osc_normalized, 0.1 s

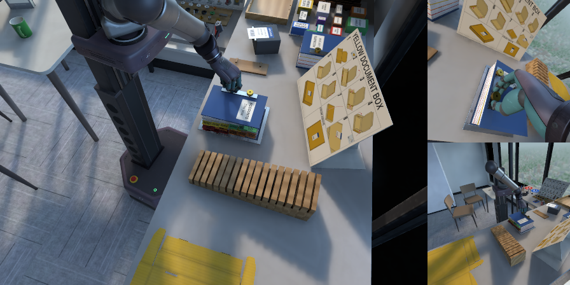R 410 86 109, -1 0 -100, 100 -1 -1, 19, tips 15 29 125, 24 63 126, 7 63 126, -10 40 66, -21 39 59. Base. Camera 708 -597 882, -26 47 -84, 89 45 -2

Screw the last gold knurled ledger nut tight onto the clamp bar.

[0.000, 0.001, -0.003, -0.002, 0.004, -0.324, 0.95, 0.010, 0.063, -0.021, -0.005, -0.028, -0.008, -0.006, -0.029, -0.017, 0.000, 0.000, -0.010, 0.003, 0.000, -0.008, 0.000, 0.000, 0.000]
